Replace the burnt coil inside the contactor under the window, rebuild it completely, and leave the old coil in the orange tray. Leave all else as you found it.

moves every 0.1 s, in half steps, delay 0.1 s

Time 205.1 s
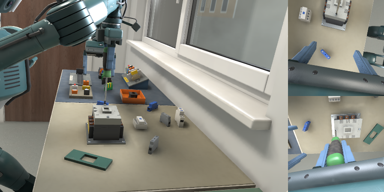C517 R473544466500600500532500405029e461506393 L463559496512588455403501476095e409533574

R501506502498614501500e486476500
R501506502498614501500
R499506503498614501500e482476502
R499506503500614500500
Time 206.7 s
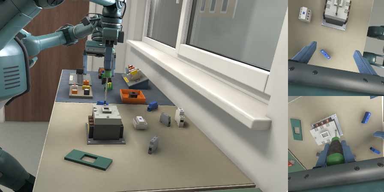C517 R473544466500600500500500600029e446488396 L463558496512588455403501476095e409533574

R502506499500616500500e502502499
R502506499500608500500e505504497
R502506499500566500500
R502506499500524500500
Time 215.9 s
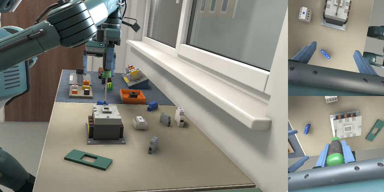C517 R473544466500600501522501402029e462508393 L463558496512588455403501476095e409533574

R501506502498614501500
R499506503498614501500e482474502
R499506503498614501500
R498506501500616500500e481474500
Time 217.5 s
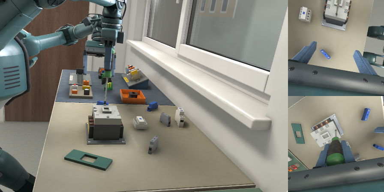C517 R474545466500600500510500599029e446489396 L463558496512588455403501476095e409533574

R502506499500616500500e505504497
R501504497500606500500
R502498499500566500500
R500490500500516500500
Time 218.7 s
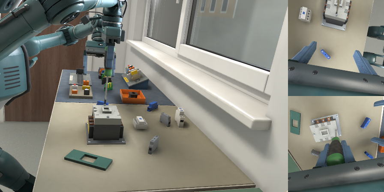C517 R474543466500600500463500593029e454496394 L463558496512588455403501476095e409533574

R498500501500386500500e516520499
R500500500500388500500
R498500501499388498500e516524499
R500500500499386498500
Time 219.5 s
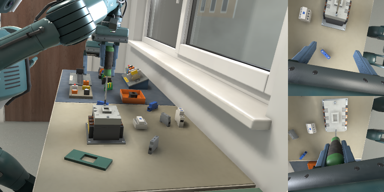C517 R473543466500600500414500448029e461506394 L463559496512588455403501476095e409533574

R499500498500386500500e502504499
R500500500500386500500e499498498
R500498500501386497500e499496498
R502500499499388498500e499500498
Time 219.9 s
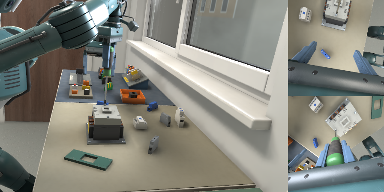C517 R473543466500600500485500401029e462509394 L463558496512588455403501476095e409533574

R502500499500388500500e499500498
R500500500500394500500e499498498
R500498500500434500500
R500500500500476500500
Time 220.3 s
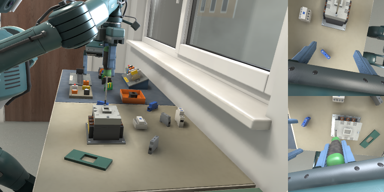C517 R473543466500600500559500419029e462508394 L463558496512588455403501476095e409533574

R500500500
hold
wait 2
R500508500
R500516500500508500500
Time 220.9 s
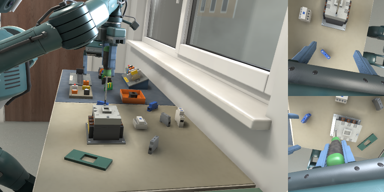C517 R473543466500600500563500422029e462509394 L463559496512588455403501476095e409533574

R500512500500548500500e495492496
R500508500500590500500e490480495
R498508501500610500500e486476497
R498506501498614501500e486478500
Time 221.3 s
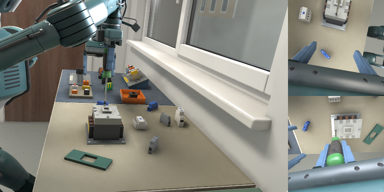C517 R473545466500600500532500405029e461507393 L463558496512588455403501476095e409533574

R499506503499616503500
R499506503499614503500e484476501
R499506503500614500500
R499506503500614500500e482474502
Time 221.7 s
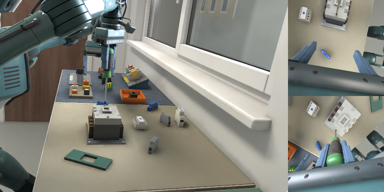C517 R473545466500600500449500414029e458502393 L463558496512588455403501476095e409533574

R501506502501614502500
R501506502501616502500e479474504
R501506502500614500500
R501506502500614500500e475472509
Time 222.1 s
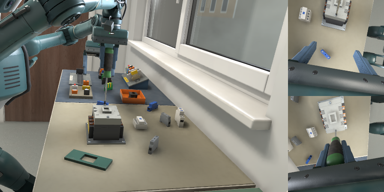C517 R473545466500600500401500484029e454496393 L463559496512588455403501476095e409533574

R501506502500614500500
R501506502500616500500e473472513
R503506501500614500500
R503506501500614500500e487488506
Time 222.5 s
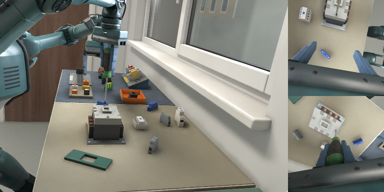C517 R473545466500600500424500564029e448490395 L463558496512588455403501476095e409533574

R503506501500614500500e499498503
R503506501500616500500e502500499
R502506499500616500500e503502498
R502506499500616500500e501500497
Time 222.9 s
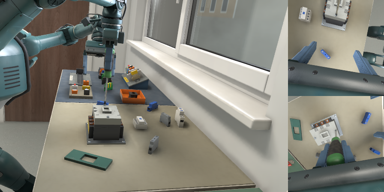C517 R474545466500600500499500600029e446489396 L463558496512588455403501476095e409533574

R503506498500614500500e501500497
R502504499500606500500e499500498
R502498499500566500500
R502490499500516500500e505506497
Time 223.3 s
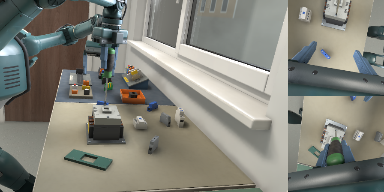C517 R474545466500600500574500567029e447489396 L463559496512588455403501476095e409533574

R500490500499458498500e517516494
R500496500499410498500e525524494
R499500503500390500500
R499500503500388500500e525528494
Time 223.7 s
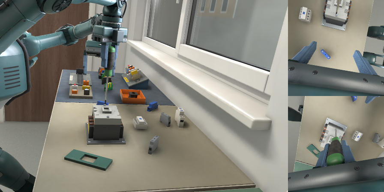C517 R474544466500600500555500584029e450492395 L463558496512588455403501476095e409533574

R500500500500388500500
R498498501500386500500e515518498
R498500501500388500500
R498500501500388500500e514520500
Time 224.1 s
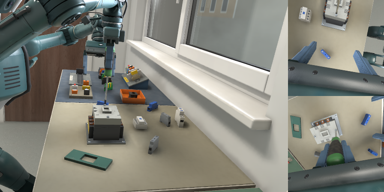C517 R474543466500600500472500596029e455497394 L463558496512588455403501476095e409533574

R500500500500386500500
R498500501500386500500e516522499
R498500501499386498500
R499500498499388498500
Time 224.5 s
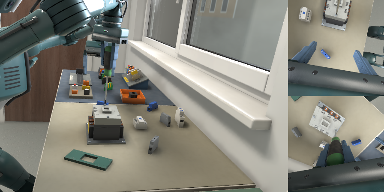C517 R473543467499600500409499541029e458502394 L463558496512588455403501476095e409533574

R499500498500388500500e514524500
R500500500500386500500
R499500498500386500500e511520502
R500500500500388500500e501502497
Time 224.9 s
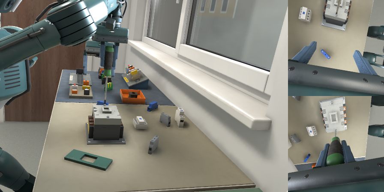C517 R473543466500600500410500457029e462508394 L463558496512588455403501476095e409533574

R500498500502386499500e499500498
R499498498502386499500e500500496
R501500497500386500500e501500497
R502500499499388498500e497496499
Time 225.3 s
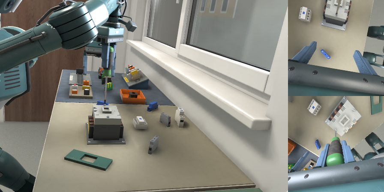C517 R473544466500600500474500403029e462509394 L463559496512588455403501476095e409534574

R500500500499386498500e499500498
R500500500500394500500
R500500500500434500500e506508501
hold
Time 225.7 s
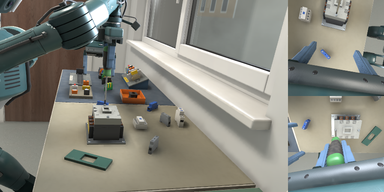C517 R473543466500600500555500416029e463510394 L463558496512588455403501476095e409533574

hold
R500500500500500500500
hold
R500502500
R500508500
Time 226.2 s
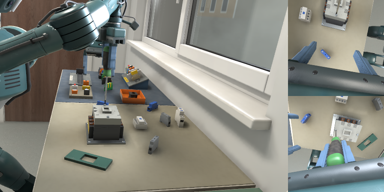C517 R473543466500600500563500422029e463510394 L463559496512588455403501476095e409533574

R501514502500508500500
R500512500501548502500
R500508500500590500500e491484494
R500508500500610500500e486476497
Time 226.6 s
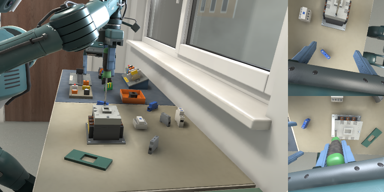C517 R473545466500600500541500409029e463510394 L463558496512588455403501476095e409533574

R501508502498614501500e486478497
R501506502499614503500e487478499
R499506503500614500500
R498506501500616500500e483476499
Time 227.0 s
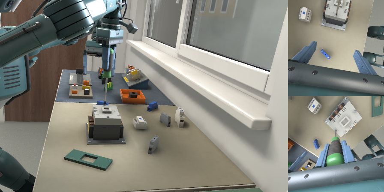C517 R473545466500600500458500409029e460504393 L463558496512588455403501476095e409533574

R499506503500614500500
R501506502501614502500e481474503
R501506502501614502500
R499506503500614500500e480474506
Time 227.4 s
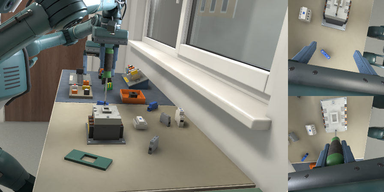C517 R473545466500600500404500473029e456499393 L463558496512588455403501476095e409534574

R499506503500614500500
R501506502501614502500e477472508
R501506502501616502500
R501506502500616500500e473472513
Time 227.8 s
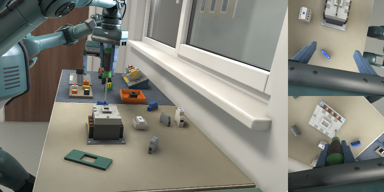C517 R473545466500600500417500556029e451493394 L463558496512588455403501476095e409533574

R501506502500614500500
R503506501500614500500e489490505
R503506501500614500500e501500502
R503506501501614502500e503502498
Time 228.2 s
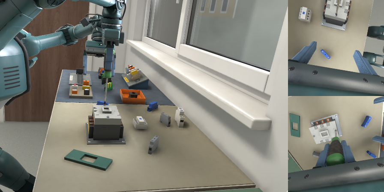C517 R473545467500600500489500599029e446489396 L463558496512588455403501476095e409533574

R502506499500614500500e501500497
R502506499500614500500e499498498
R502504499500608500500e502502496
R502498499500568500500
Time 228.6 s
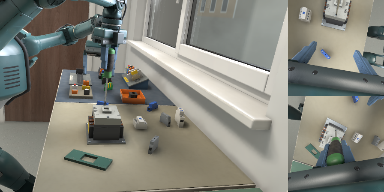C517 R474545466500600500568500574029e446488396 L463558496512588455403501476095e409533574

R502490499500516500500
R500490500499456498500
R498494501501410497500
R501500502500392500500e526528493
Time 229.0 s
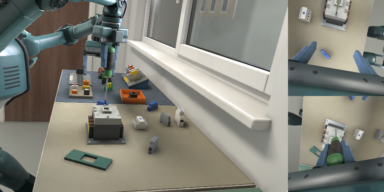C517 R474544466500600500564500577029e448490395 L463558496512588455403501476095e409533574

R501500502500388500500
R498500501500386500500e524526497
R498500501500386500500e518520498
R498500501500388500500e513516499
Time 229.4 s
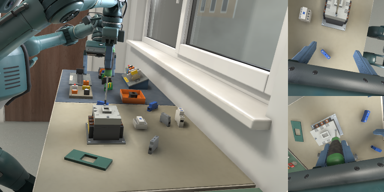C517 R474544467500600500483500598029e453496394 L463558496512588455403501476095e409533574

R498500501500388500500
R500500500499386498500e516524499
R500500500499386498500
R499500498500388500500e516524499
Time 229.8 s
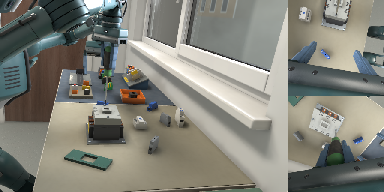C517 R473544467500600500414500551029e457500394 L463559496512588455403501476095e409533574

R499500498500388500500
R499500498500386500500e514522500
R500500500500386500500
R500500500500388500500
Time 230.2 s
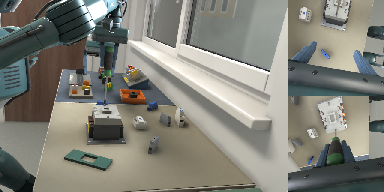C517 R473544466500600500406500467029e461506394 L463558496512588455403501476095e409533574

R499500498499388498500e504508500
R499500498501386497500e498496497
R500498500502386499500e501502497
R502500499500388500500e499500498
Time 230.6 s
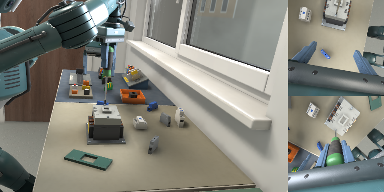C517 R473544466500600500464500407029e462509394 L463559496512588455403501476095e409533574

R502500499500386500500e501502502
R500498500500386500500e499498498
R500500500500394500500e500500500
R500500500500434500500
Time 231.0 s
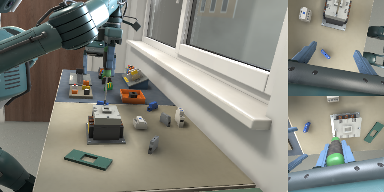C517 R473544466500600500547500412029e462509394 L463558496512588455403501476095e409533574

hold
hold
hold
R501508502
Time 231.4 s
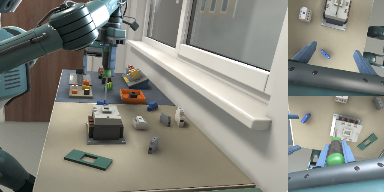C517 R473544466499600500563500422029e463510394 L463558496512588455403501476095e409533574

R503516501500508500500
R502512499500548500500
R500506500500590500500e491482494
R500506500500608500500
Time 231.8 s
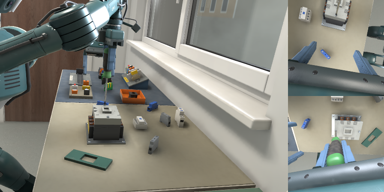C517 R474545466499600500541501409029e463510394 L463558496512588455403501476095e409533574

R498506501500614500500e486476497
R499506503500616500500
R499506503498614501500e484474501
R499506503500614500500
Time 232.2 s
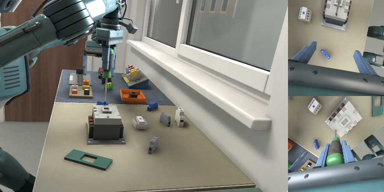C517 R473545466500600500458500409029e460505393 L463559496512588455403501476095e409533574

R499506503500614500500e481474500
R501506502501614502500
R501506502501616502500e479474501
R501506502500616500500
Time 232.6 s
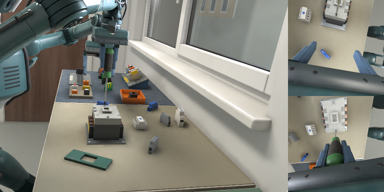C517 R473545466500600500404500472029e456499393 L463559496512588455403501476095e409533574

R499506503500616500500e475472506
R502506503500616500500
R502506503500612500500e475472509
R501506502500586500500
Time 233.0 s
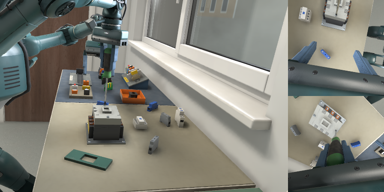C517 R473545467500600499416500554029e451493395 L463558496512588455403501476095e409533574

R500500500500486500500
hold
hold
hold
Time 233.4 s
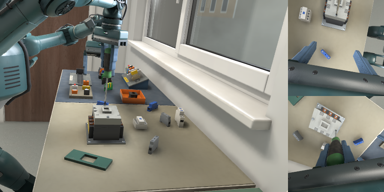C517 R473545467499600499418500558029e450492395 L463559496512588455403501476095e409533574

hold
R500500500500502500500 L500500500500500500460
R500496500500506500500 L500500500500500500460
R500486500 L500500500500500500460
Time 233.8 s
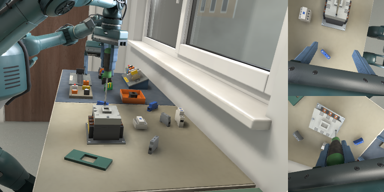C517 R473545467500600499419500559029e450492395 L463558496512588455403501476085e409533574

R500476500e490492504 L500500500500500500466
R499474498504504502500e491492496
R495480496509510506500e495496484
R494490494514518508500
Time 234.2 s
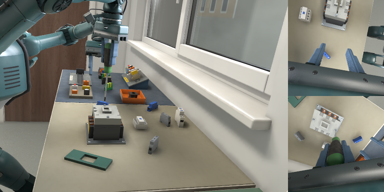C517 R473540466498600501421498561029e449491395 L463558496512588455403501476049e409533574

R493496493518522510500
R490498492520524513500
R490500492520524513500
R492500491521524510500
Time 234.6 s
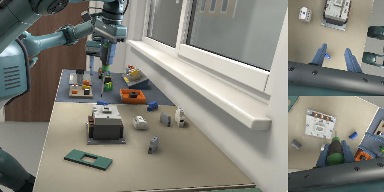C517 R471540465491598516434482573029e449492387 L463558496512588455403501476046e409533574

R492498491522524512500
R492498491520522513500e510524449
R493500493519522512500e508526450
R495500492519524512500
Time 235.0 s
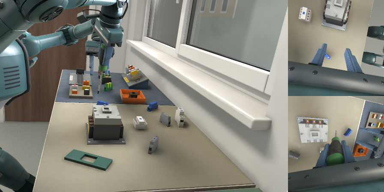C517 R470539463487593533450465579029e451495375 L463558496512588455403501476046e409533574

R492496491520524513500 L501496497
R493498493520524513500 L502478480494502499500
R495498492520524513500 L505458459486504497500
R494498490519524512500 L509438442481504496500
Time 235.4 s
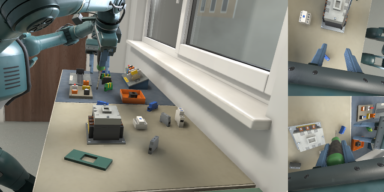C517 R468539461486586550469449580029e450499364 L464555493512587452403500477046e410533573

R495498492519522512500e496530453 L509426433476506496500
R497496492517518508500e499530461 L509422428475508494500
R498498494513514506500 L509426428476506496500
R498498497507508503500 L508452431481504496500
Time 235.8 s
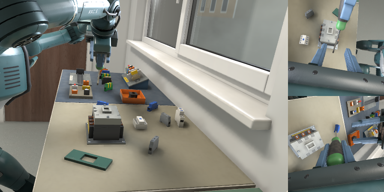C517 R467538459489577563485436576029e449505355 L466539478512577437402500482046e417529568

L509484435486504497500e529490475
L508516445
L505532456497500499500
L505534466
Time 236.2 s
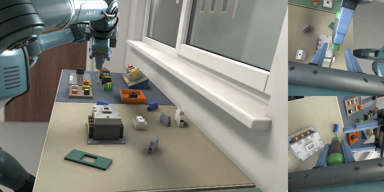C517 R467538459490576564488435575029e448506353 L467537464511571431401500484046e425527563

L504526476
L501514487
hold
hold
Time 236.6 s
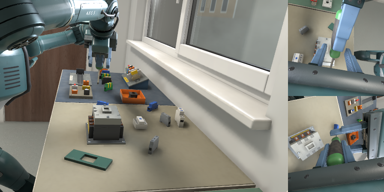C517 R467538459490576564488435575029e448506353 L468542460512571430401501484046e428528560

L500500500
L500500500500500500460
L500500500500500500460
L500500500500500500460
hold
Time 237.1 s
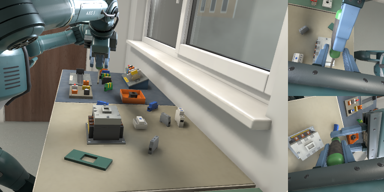C517 R467538459490576564488435575029e448506353 L468542460512571430401501484032e428529560

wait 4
R500500500500500500531
hold
R502500499
hold
hold
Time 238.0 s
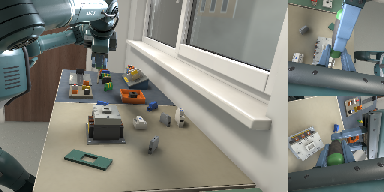C517 R467538459490576564488435575029e448506353 L468542460512571430401500484026e428529560

hold
hold
hold
hold
